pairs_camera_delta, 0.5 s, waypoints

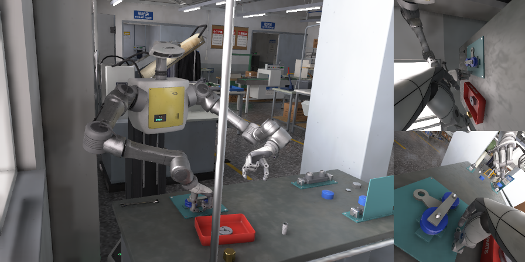R 17 335 1341, -5 97 25, 90 -6 42, 6, tips 17 35 122, 18 67 124, 7 47 80, -11 43 71. L 248 196 1365, -14 81 -57, 99 11 -8, 43, tips 12 -10 134, 16 -91 135, 7 -47 80, -11 -43 71. Camera 678, 4 -97 -25

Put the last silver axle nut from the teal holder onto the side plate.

R: position x=+0 y=+2 z=+1 rotation rx=+0.0 ry=+0.0 rz=+0.0 grip=-6 thumb thumb_x=+1 thumb_y=+4 thumb_z=+0 index index_x=+0 index_y=-5 index_z=+0 middle middle_x=+0 middle_y=+0 middle_z=+0 ring ring_x=+0 ring_y=+0 ring_z=+0 | L: position x=+0 y=+0 z=+1 grip=+1 thumb thumb_x=+0 thumb_y=+1 thumb_z=+0 index index_x=+0 index_y=-1 index_z=+0 middle middle_x=+0 middle_y=+0 middle_z=+0 ring ring_x=+0 ring_y=+0 ring_z=+0
